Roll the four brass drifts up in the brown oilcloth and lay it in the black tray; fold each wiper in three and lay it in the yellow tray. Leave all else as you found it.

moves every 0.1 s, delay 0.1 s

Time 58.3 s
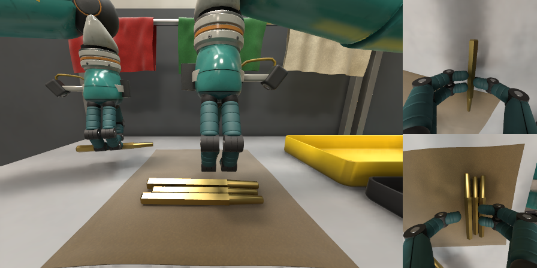C513 R508521299500600500499500400027t500477630i512521630m488522631e582476299 L458523318501600500474500597007t500514630i512490630m488490631e392473283 E500513

R525497498500499500500 L526499480499507500500
R525498498 L526499481500507500500
R525498497 L527500481500507500500
R525497497 L528500482499507500500
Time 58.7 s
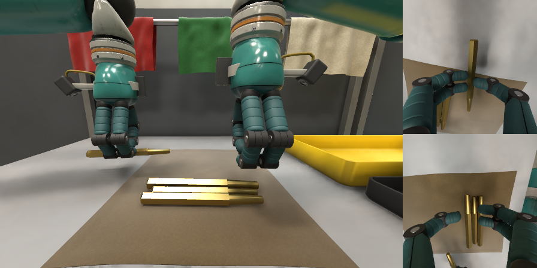C513 R520520298500600500500500400027t500477630i512521630m488522631e595475294 L470523308500600500486500599007t500514630i512490630m488490631e400475289 E500513

R525497497 L528500483499507500500
R525497497 L528500484500506499500
R525496498 L529500486500504499500
R525497497 L530500487500503500500
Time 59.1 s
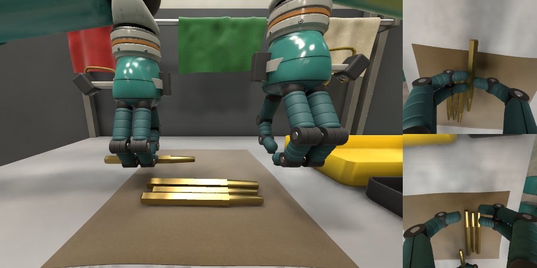C513 R531519297500600501500501400027t500477630i512521630m488522631e606474289 L482524301501600500495500600007t500514630i512490630m488490631e410476294 E500513

R524497497 L530501488500503500500
R522497497 L528502490500503500500
R519498497 L524502492500503500500
R515498498 L518501494
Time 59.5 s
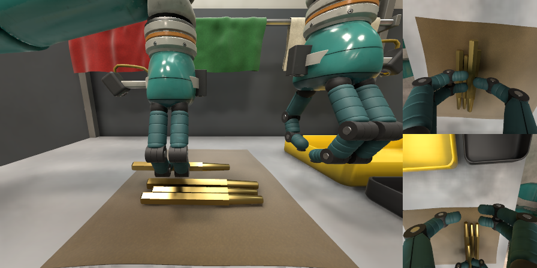C513 R541517296500600500500500400027t500477630i512521630m488522631e615472282 L495524297500600500500500600007t500514630i512490630m488490631e422477299 E500513

R510499499 L512500496
R505499499 L506500498
hold
R500500500
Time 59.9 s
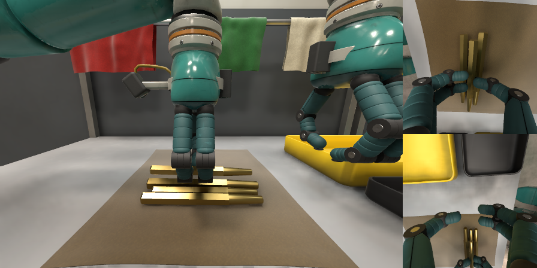C513 R545517295500600500500500400027t500477630i512521630m488522631e617471280 L499525295500600500501500600007t500514630i512490630m488490631e426478299 E500513

hold
L500500501
L501504504
L501507506
L501510505
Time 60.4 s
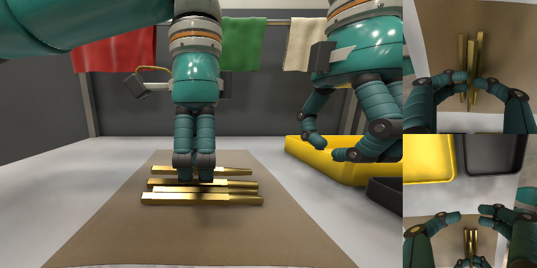C513 R545517295500600500500500400027t500477630i512521630m488522631e617471280 L500526296500600500501500600007t500514630i512490630m488490631e426478299 E500513

L500510502
L500506500
hold
L500500500
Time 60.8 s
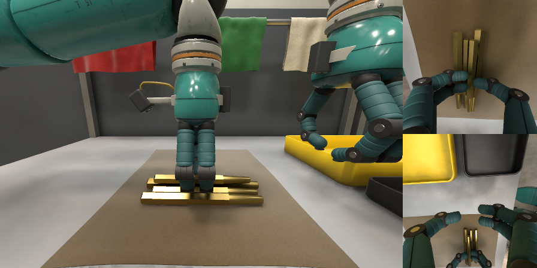C513 R545517295500600500500500400027t500477630i512521630m488522631e617471280 L500529297500600500501500600007t500514630i512490630m488490631e426480299 E500513

hold
Lt500497498i500503498m500502499
L500500500t500499500i500501500m500501500
Lt500501500i500499500m500499500
Lt500502500i500498500m500498500
Lt500504500i500496500m500496500
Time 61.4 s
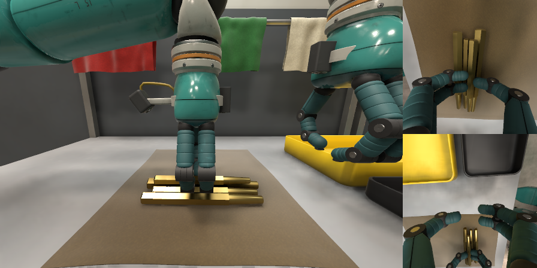C513 R545517295500600500500500400027t500477630i512521630m488522631e617471280 L500529297500600500501500600008t500514630i512489631m488490631e426480299 E500513

Lt500505500i500495500m500495500
Lt500505500i500494500m500493500
Li500495500
Lt500501500
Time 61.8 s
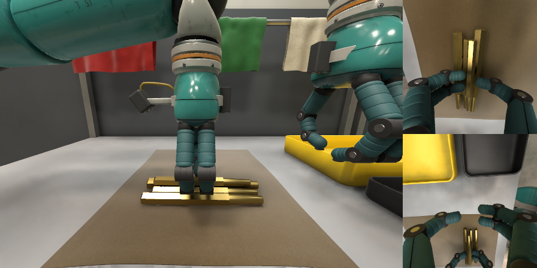C513 R545517295500600500500500400027t500477630i512521630m488522631e617471280 L500529297500600500501500600018t500519630i512484631m488484631e426480299 E500513

hold
hold
hold
hold
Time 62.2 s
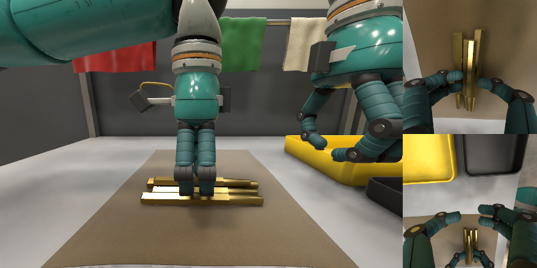C513 R545517295500600500500500400027t500477630i512521630m488522631e617471280 L500529297500600500501500600022t500520630i512481631m488481631e426480299 E500513

hold
L500494500
L499487500
L496481500
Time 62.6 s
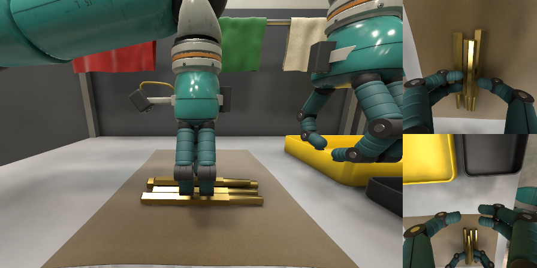C513 R545517295500600500500500400027t500477630i512521630m488522631e617471280 L500528297500600500501500600022t500520630i512481631m488481631e426480299 E500513

L492478499
L485481498
L478487498500499500500
L474492498
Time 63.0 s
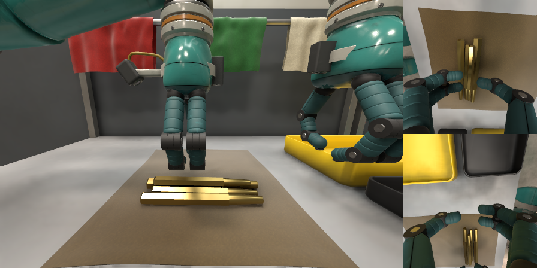C513 R545517295500600500500500400027t500477630i512521630m488522631e617471280 L495519297500600500501500600022t500520630i512481631m488481631e420474298 E500513

L473495498
L475497497
L479499498
L484499498
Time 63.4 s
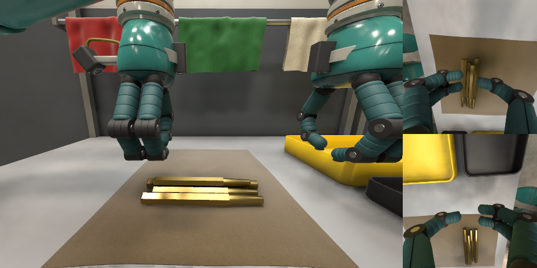C513 R545517295500600500500500400027t500477630i512521630m488522631e617471280 L485517296501600500500500600022t500520630i512481631m488481631e412474295 E500513

L489500499
L495500500
L499500500
hold
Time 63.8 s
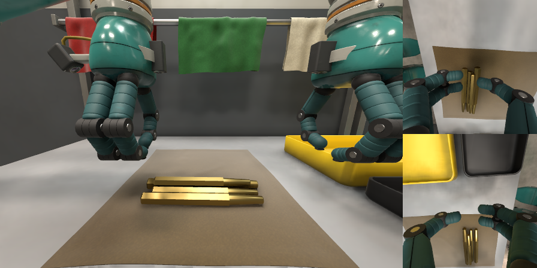C513 R545517295500600500500500400027t500477630i512521630m488522631e617471280 L480517295500600500500500600022t500520630i512481631m488481631e407473293 E500513

hold
hold
hold
Lt500503503i500497503m500497503
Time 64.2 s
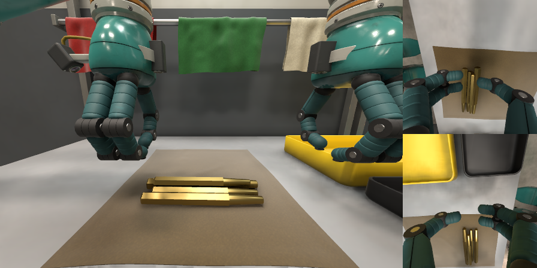C513 R545517295500600500500500400027t500477630i512521630m488522631e617471280 L480517295500600500500500600022t500520630i512481631m488481631e407473293 E500513

Lt500512511i500485512m500485512
Lt500533517i500464517m500465517
Lt500546513i500455513m500455512
Lt500538505i500461504m500461504
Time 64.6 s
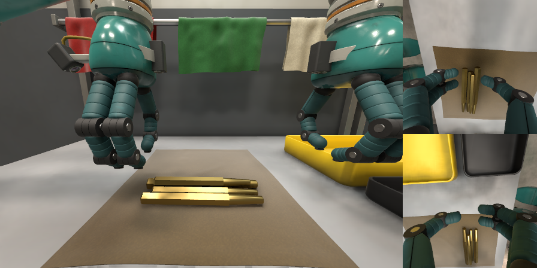C513 R545517295500600500500500400027t500477630i512521630m488522631e617471280 L480517295500600500500500600067t500542645i512457646m488457647e407473293 E500513

hold
Lt500511498i500490498m500490498
hold
Lt500503499
